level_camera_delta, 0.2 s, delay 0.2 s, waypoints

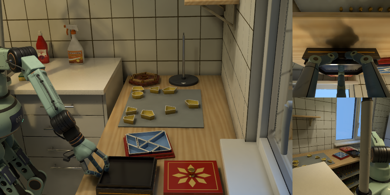R -214 836 1259, 51 86 -5, 52 -25 82, 25, tips 0 -18 146, 17 10 147, -20 12 147. Base. Camera 876, -1 38 92, 100 4 0

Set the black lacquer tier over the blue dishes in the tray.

R500500500500501500480t500508501i493496500m499500500 B501500500
